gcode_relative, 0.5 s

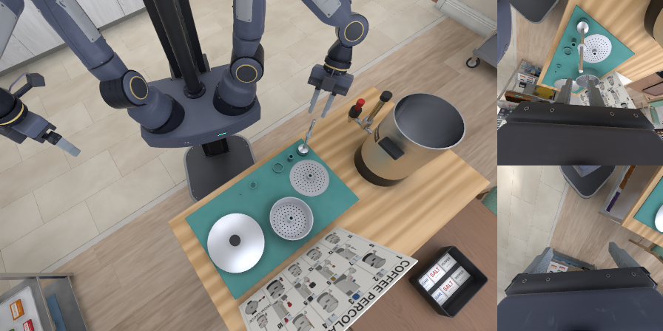R 250 -360 341, 0 0 -100, 64 77 0, 110. L 300 356 263, 37 -33 -87, 66 75 0, 29. Base. Camera 680 55 872, -40 8 -91, 27 96 -3

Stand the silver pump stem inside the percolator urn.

T2 G91 G1 X-0.2 Y0.3 Z-40.9
